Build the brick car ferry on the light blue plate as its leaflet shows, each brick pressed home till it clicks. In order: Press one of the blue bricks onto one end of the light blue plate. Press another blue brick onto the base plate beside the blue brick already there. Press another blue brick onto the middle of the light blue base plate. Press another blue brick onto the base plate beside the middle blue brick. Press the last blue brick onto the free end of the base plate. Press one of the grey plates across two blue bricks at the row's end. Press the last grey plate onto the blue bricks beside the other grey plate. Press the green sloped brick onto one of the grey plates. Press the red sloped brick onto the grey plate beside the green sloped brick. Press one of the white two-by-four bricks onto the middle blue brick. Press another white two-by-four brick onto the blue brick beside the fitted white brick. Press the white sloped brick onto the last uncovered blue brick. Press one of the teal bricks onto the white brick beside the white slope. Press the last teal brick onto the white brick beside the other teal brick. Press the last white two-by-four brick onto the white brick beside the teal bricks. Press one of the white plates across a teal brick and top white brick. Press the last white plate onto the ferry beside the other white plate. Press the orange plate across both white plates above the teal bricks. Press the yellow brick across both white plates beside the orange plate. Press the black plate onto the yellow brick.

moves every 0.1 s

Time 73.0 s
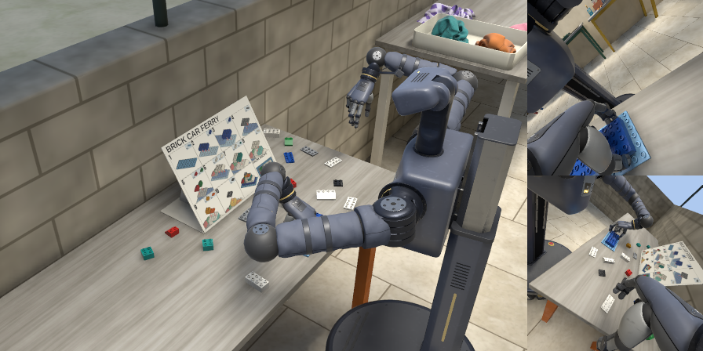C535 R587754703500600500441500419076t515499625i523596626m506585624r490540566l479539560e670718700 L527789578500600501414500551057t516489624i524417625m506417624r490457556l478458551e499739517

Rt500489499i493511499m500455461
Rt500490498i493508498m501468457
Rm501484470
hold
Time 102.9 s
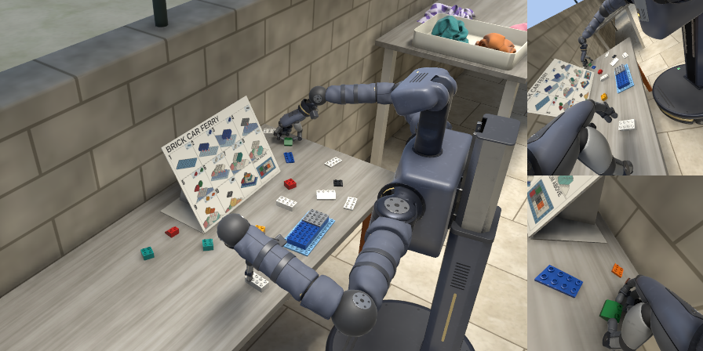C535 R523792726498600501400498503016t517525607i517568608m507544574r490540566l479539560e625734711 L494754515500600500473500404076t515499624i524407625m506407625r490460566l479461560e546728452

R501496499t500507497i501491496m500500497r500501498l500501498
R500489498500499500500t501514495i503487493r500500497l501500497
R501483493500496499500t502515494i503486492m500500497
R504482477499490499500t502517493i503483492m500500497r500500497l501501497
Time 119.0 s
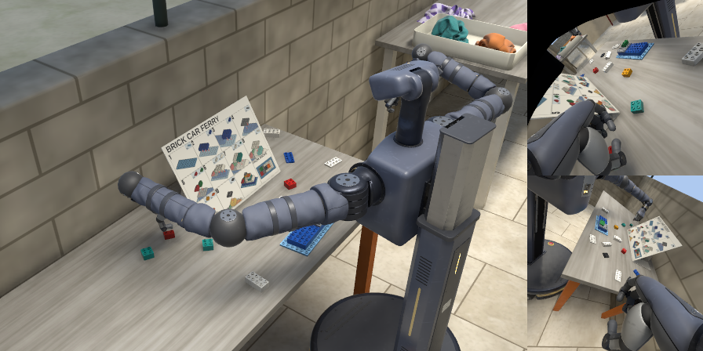C535 R621754717500600500417500445021t517522606i517572608m507544574r490540566l479539560e698727686 L436773574501600502419502442005t518469605i519440606m506457569r490459562l479460556e479731521

L520494495t500498501i500502502m500500505
Lt500498501i500503502
L500501501500500499500t500496500i500504500r500500501
Lt500496500i500505500
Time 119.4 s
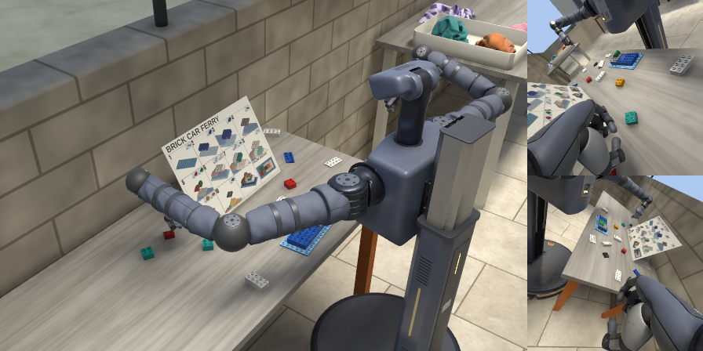C535 R621754717500600500417500445021t517522606i517572608m507544574r490540566l479539560e698727686 L441772572501600500415501447000t518466606i519444608m506457574r490460566l479461559e480730518

Lt500496500i501505500
hold
L498501502501501501500t500506500i499491500
L493504505504503503500t499515500i498481499
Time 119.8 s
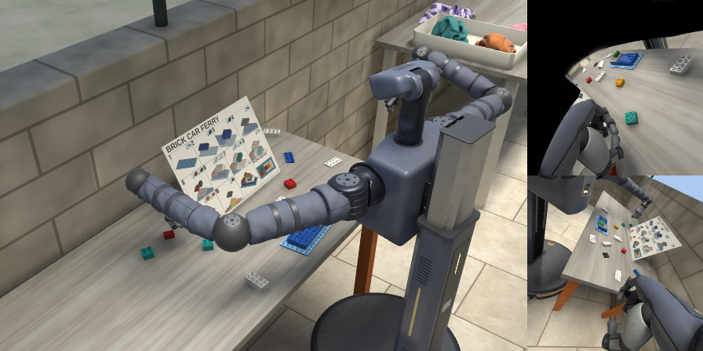C535 R621754717500600500417500445021t517522606i517572608m507544574r490540566l479539560e698727686 L441772573501600501415501448000t518463606i520447608m506457574r490460566l479461559e480731518

L488508510509506505500t499515501i498480500
L483512514515510507500t499511502i498488500
L480513516519513509500t500505500
L480513515518513508500t500502499
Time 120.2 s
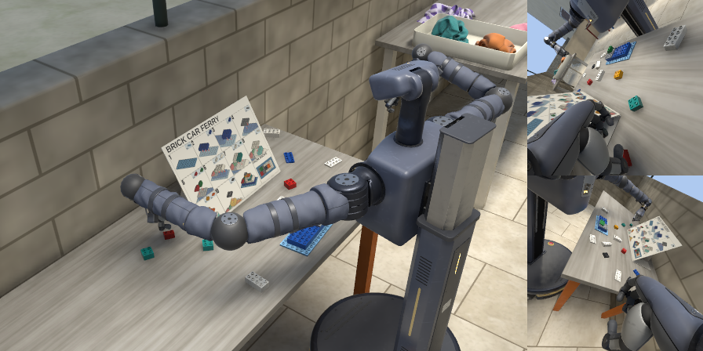C535 R621754717500600500417500445021t517522606i517572608m507544574r490540566l479539560e698727686 L435776578494598518409502458020t517478608i517428608m506457574r490460566l479461559e478733522

L483511513515510506500
L488508510510506504500
L492505506505504503500
L496502503
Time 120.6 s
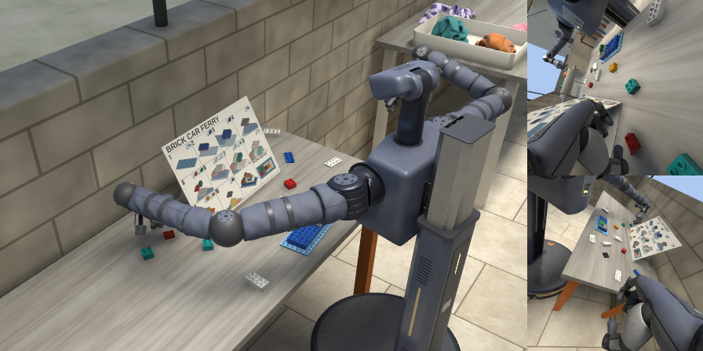C535 R621754717500600500417500445021t517522606i517572608m507544574r490540566l479539560e698727686 L428780584490592539404502472022t517479606i517427608m506457574r490460566l479461559e476735528

L499500501501500500500
hold
hold
L499508504499498500500
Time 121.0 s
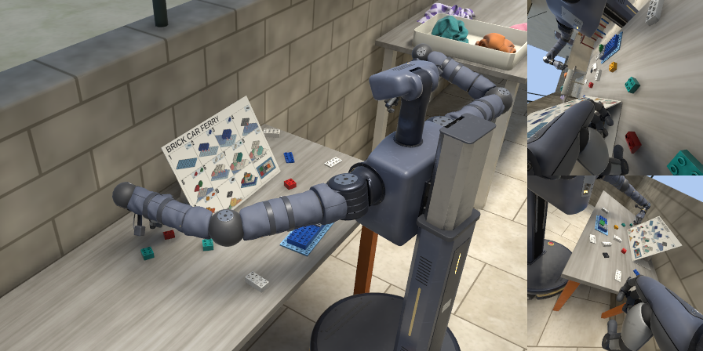C535 R621754717500600500417500445021t517522606i517572608m507544574r490540566l479539560e698727686 L427780585490591540404502472022t517479606i517427608m506457574r490460566l479461559e476735528

L498516508499495500500
L497521510500495500500
L497522509500496501500
L497519507500497501500
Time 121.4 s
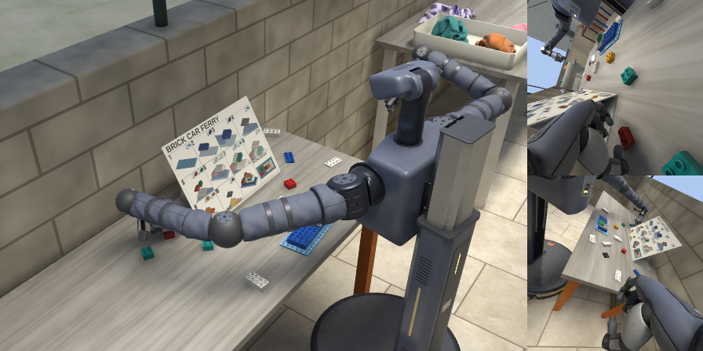C535 R621754717500600500417500445021t517522606i517572608m507544574r490540566l479539560e698727686 L426789589487591538406501466022t517479606i517427608m506457574r490460566l479461559e476738530

L498513505500499500500
L499506503
hold
hold
Lt500496500i500504500
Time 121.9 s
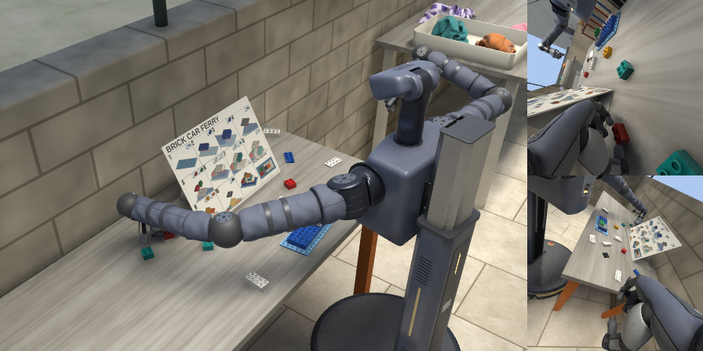C535 R621754717500600500417500445021t517522606i517572608m507544574r490540566l479539560e698727686 L425792590487591538406501465022t517479606i517427608m506457574r490460566l479461559e476740532

L500500500t500495500i500505500
Li501505500
Li500505500
L500498500t500500499i501503499
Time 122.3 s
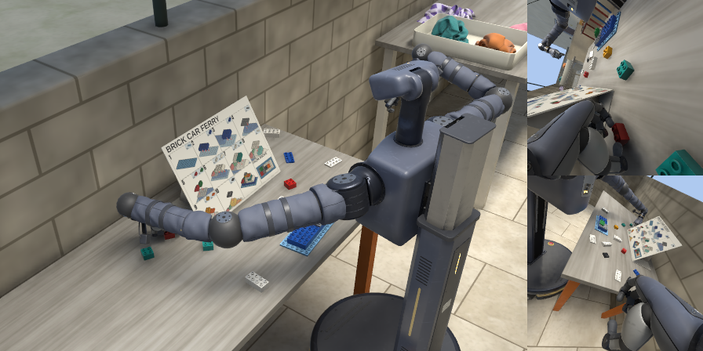C535 R621754717500600500417500445021t517522606i517572608m507544574r490540566l479539560e698727686 L425792590487591538406501465016t517475606i517432608m506457574r490460566l479461559e476740532

L500496500t500494498i501508496m500500497r500500497l500500498
L501488498t501487495i502513493l501500497e500492496
L503478492500502500500t502485495i503514493m500500497r500500497
L508468476500506500500t502483494i503516493m500500497r500500497l501499497
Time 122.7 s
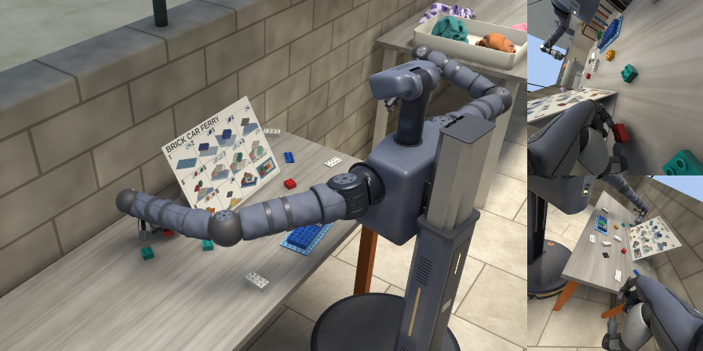C535 R621754717500600500417500445021t517522606i517572608m507544574r490540566l479539560e698727686 L426787588487591538406501466015t517475607i517433607m506457571r490460563l479461557e476737530

L514463462500509500500t501483493m500500497r500500497
L524466461500511500500m500500497l500500498
L535472470500512499500m500500497r500500497l500500498
L548480490500514499500
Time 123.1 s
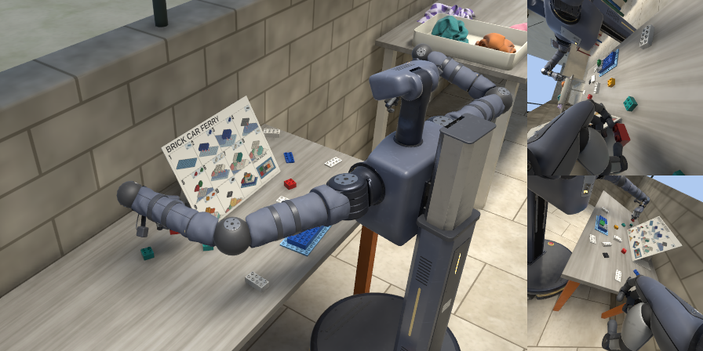C535 R621754717500600500417500445021t517522606i517572608m507544574r490540566l479539560e698727686 L436772573493591540402501481015t517475607i517433608m506457568r490460560l479460554e482732515

L557488510500516499500m500500497r500499497l500499498
L559494524500517499500
L558498531500518499500m500500497r500499498l500499498
L557500533500518499500
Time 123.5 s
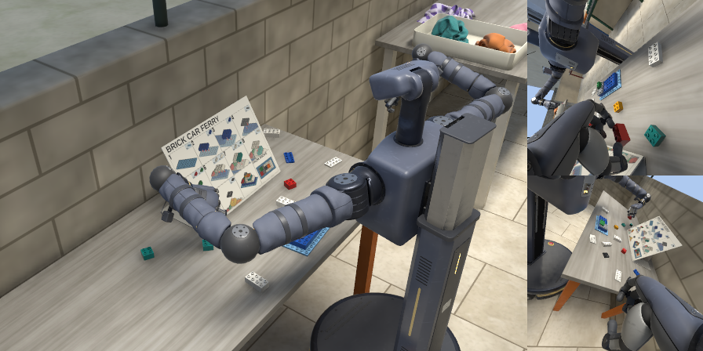C535 R621754717500600500417500445021t517522606i517572608m507544574r490540566l479539560e698727686 L459769579502592540400501503015t517475607i517433608m506457565r490459558l478460552e485731508

L556500534500519499500e491501512
L556500535500520499500m500499499r500499499l500499499e488501520
L557500536500520499500e485503527
L557501536501520499500e484505533
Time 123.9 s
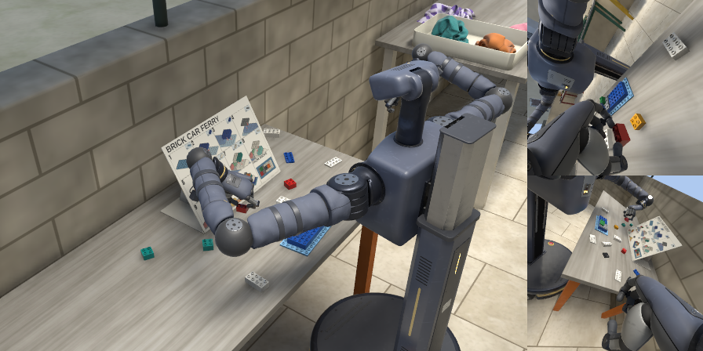C535 R621754717500600500417500445021t517522606i517572608m507544574r490540566l479539560e698728686 L487769596514592537406501535015t517475607i517433608m506456563r490458556l478458551e481732517

L556500535501520499500e483507541
L556500535500519499500e483505549
L556500535500519499500e485505555
L556500535501518499500e489505560
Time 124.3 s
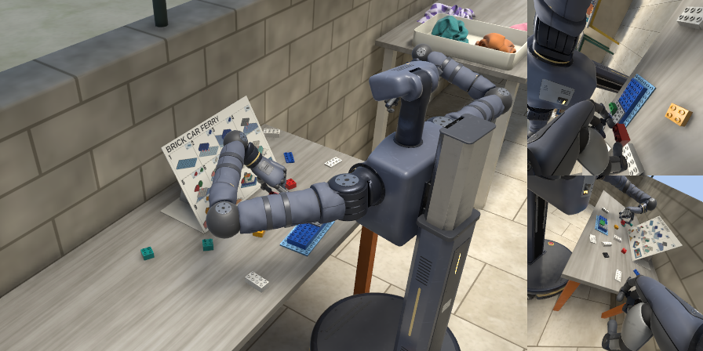C535 R621754717500600500417500445021t517522606i517572608m507544574r490540566l479539560e698728686 L512769611525592531421501561015t517475607i517433608m506456563r490458556l478458551e474734538

L557500534501517499500e494505565
L556500534500516499500e500505570
L556500534500516499500e506503571
L555500534501514499500e513500570
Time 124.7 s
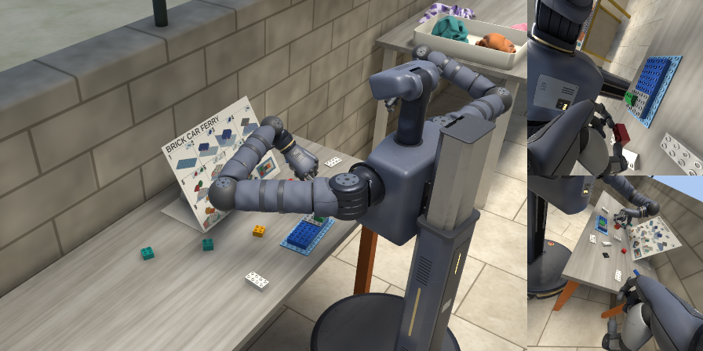C535 R621754717500600500417500445021t517522606i517572608m507544574r490540566l479539560e698727686 L538769625533592523439502579015t517475607i517433608m506456563r490458556l478458551e474736568

L553500533501512500500e519501566
L547499528501509500500e522500557
L539500523500507499500e520499543
L527500516500504499500
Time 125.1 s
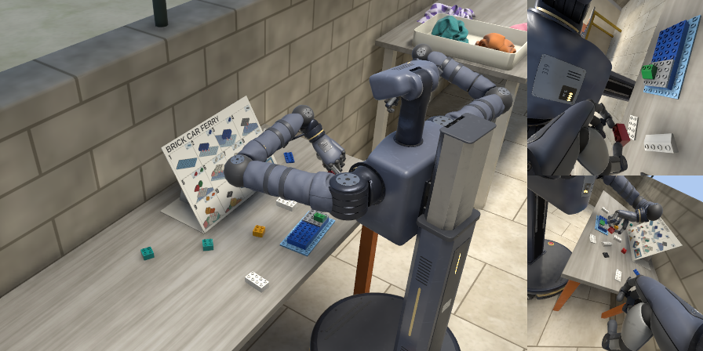C535 R621754717500600500417500445021t517522606i517572608m507544574r490540566l479539560e698727686 L559769637536592518452502588015t517475607i517433608m506456563r490458556l478458551e483736594

L516500510501502500500
L507500505501501500500
hold
hold
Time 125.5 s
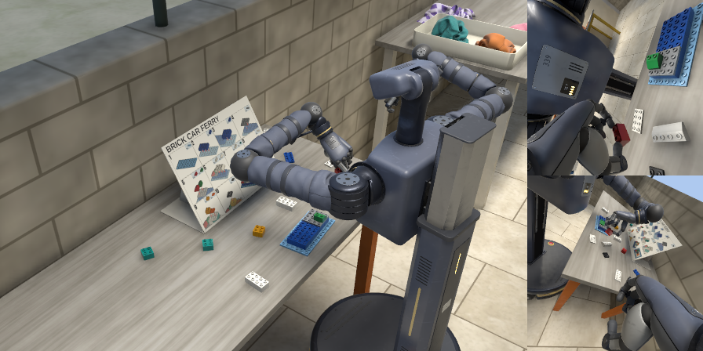C535 R621754717500600500417500445021t517522606i517572608m507544574r490540566l479539560e698727686 L564769640536592517454502589015t517475607i517433608m506456563r490458556l478458551e486735599

hold
B500500503
B500500513
B500500528
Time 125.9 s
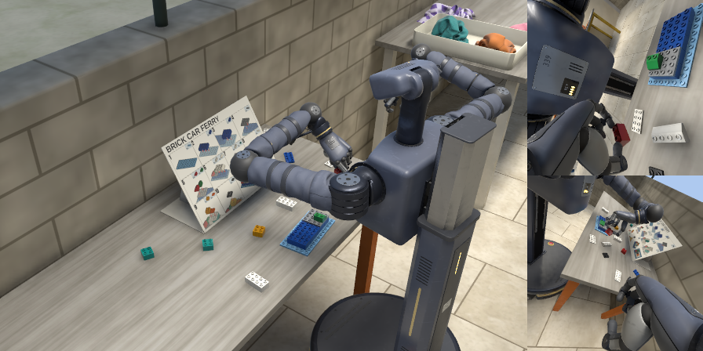C535 R619754717500600500418500443021t517522606i517572608m507544574r490540566l479539560e696727687 L563769640536592518452502588015t517475607i517433608m506456563r490458556l478458551e486736597

L499500499t502483492m500499500r499499500 B500500541
R497500499 B500500552
B500500562
B500500568
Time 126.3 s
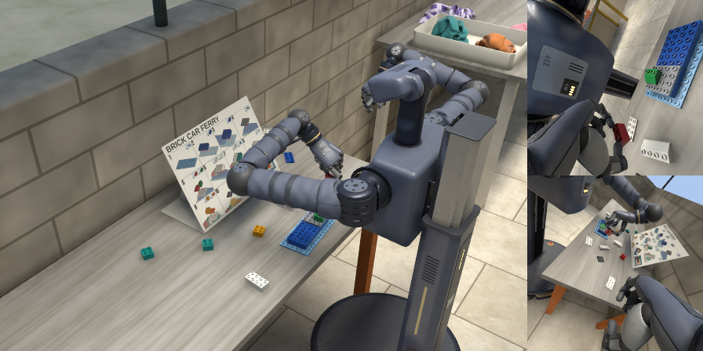C535 R597754717500600500427500431021t517522606i517572608m507544574r490540566l479539560e678727700 L554769632533592523439502579016t517475607i517433608m506455563r490457556l478458551e485736578

B500500571
R500499500 B500500571
R500499500 B500500569
B500500564
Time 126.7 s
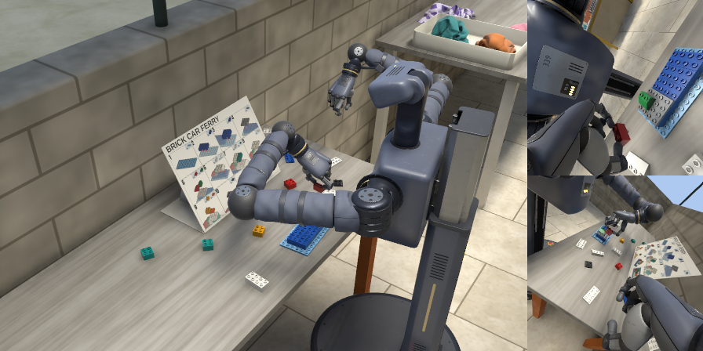C535 R568754712500600500444500417021t517522606i517572608m507544574r490540566l479539560e650727712 L544769619527591530423502564016t518475607i517433608m506455563r490457556l478458551e488736551

B500500556
B500500545
B500500532
R501500501 B500500518
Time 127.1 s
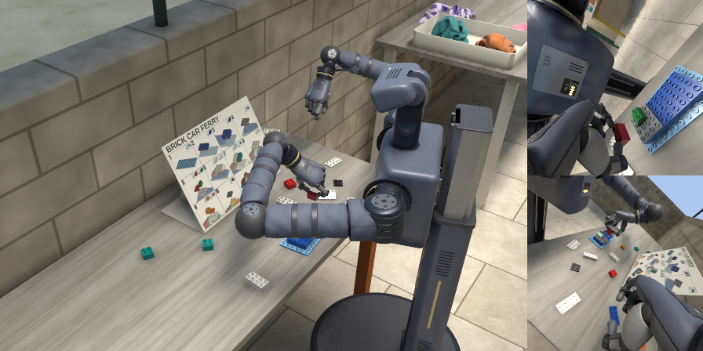C535 R549754705500600500457500410021t517522606i517572608m507544574r490540566l479539560e631727717 L539769609523591534415502553016t518475607i517433608m506455563r490457556l478458551e493736534

R502500501
L501500501
hold
hold
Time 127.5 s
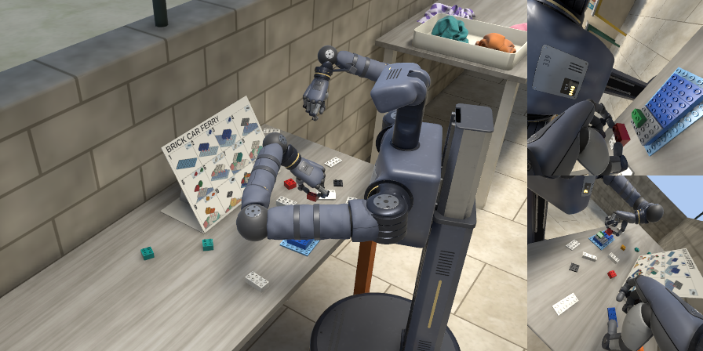C535 R548754704500600500457500410021t517522606i517572608m507544574r490540566l479539560e630727717 L539769609522591534414502552016t518475607i517433608m506455563r490457556l478458551e494736533

hold
L500508499
L500516498
L500517498
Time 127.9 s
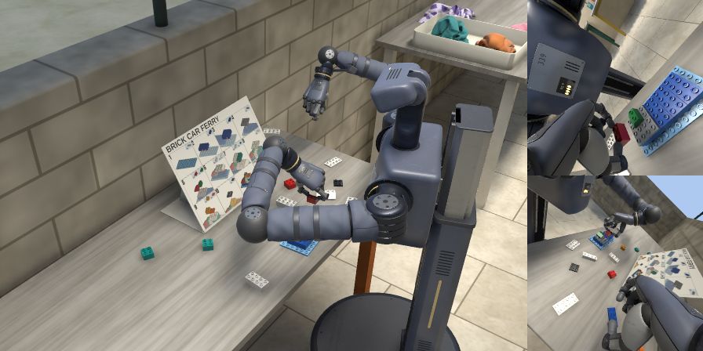C535 R548754704500600500457500410021t517522606i517572608m507544574r490540566l479539560e630727717 L539773609522591534415502552016t518475607i517433608m506455563r490457556l478458551e494738533

L500514499
L500507500
hold
hold
